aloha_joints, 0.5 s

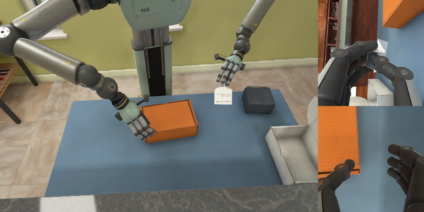R joints 78 63 -101 122 -38 -13 138, 484 -147 138, 30 48 -82, 95 -8 30, 56, tips 0 -38 145, 23 36 147, 0 36 147, -23 37 147. L joints -13 86 -66 125 43 23 47, 348 235 165, 70 -70 -16, -17 5 -98, 0, tips 0 5 143, 23 1 143, 0 -8 147, -23 -1 145. Torso joints 806. Base. Camera 977 -178 858, -63 11 -77, 24 97 -6
[-0.230, 1.507, -1.146, 2.179, 0.759, 0.399, 0.822, 0.00, 0.000, 0.005, 0.143, 0.023, 0.001, 0.143, 0.000, -0.008, 0.147, -0.023, -0.001, 0.145, 1.355, 1.097, -1.767, 2.133, -0.664, -0.235, 2.407, 0.45, 0.000, -0.038, 0.145, 0.023, 0.036, 0.147, 0.000, 0.036, 0.147, -0.023, 0.037, 0.147, 0.806, 0.000, 0.000, 0.000]

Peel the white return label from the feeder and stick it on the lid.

[-0.203, 1.187, -1.148, 2.312, 0.665, 0.065, 0.502, 0.00, 0.000, -0.004, 0.139, 0.023, 0.001, 0.143, 0.000, 0.008, 0.139, -0.023, 0.000, 0.145, 1.355, 1.097, -1.767, 2.132, -0.664, -0.235, 2.407, 0.44, 0.000, -0.037, 0.145, 0.023, 0.037, 0.147, 0.000, 0.036, 0.147, -0.023, 0.037, 0.147, 0.806, 0.000, 0.000, 0.000]
